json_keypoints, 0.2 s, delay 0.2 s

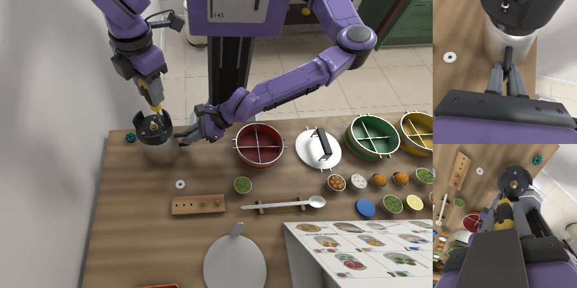R 546 -206 287, 1 0 -100, -64 -77 -1, 33. L 522 -150 62, 10 -76 -64, -99 -13 0, 14. Base. Camera 895 -59 674, -50 0 -87, -2 100 1
{"right": {"points": [544.9, -206.2, 406.7, 562.9, -185.7, 286.8, 528.9, -226.4, 286.5]}, "left": {"points": [510.0, -59.3, 139.4, 505.6, -152.4, 62.0, 539.0, -147.9, 62.0]}, "base": [0.0, 0.0, 0.000]}

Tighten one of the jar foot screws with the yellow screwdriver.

{"right": {"points": [546.3, -205.2, 410.3, 548.9, -183.8, 290.3, 544.0, -226.6, 290.3]}, "left": {"points": [510.1, -59.0, 138.7, 512.3, -151.5, 61.6, 532.1, -148.8, 61.6]}}
